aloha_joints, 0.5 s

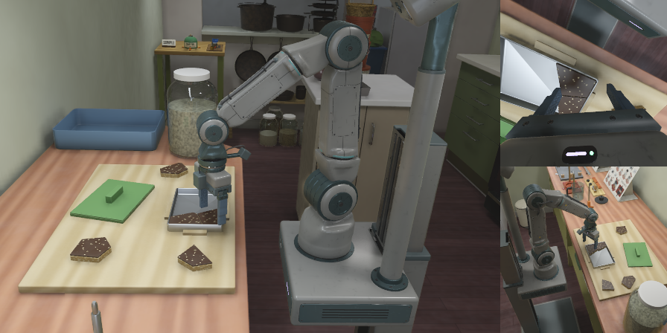R joints -16 -4 -7 133 0 51 158, 366 45 70, 0 0 -100, -51 86 0, 87. Torso joints 557. Base. Camera 320 1038 649, -4 -91 -41, -100 3 3
[-0.275, -0.062, -0.126, 2.314, -0.007, 0.891, 2.764, 0.79, 0.557, 0.000, 0.000, 0.000]

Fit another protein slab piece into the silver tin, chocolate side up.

[-0.407, 0.052, 0.019, 2.187, -0.003, 0.905, 2.745, 0.79, 0.557, 0.000, 0.000, 0.000]
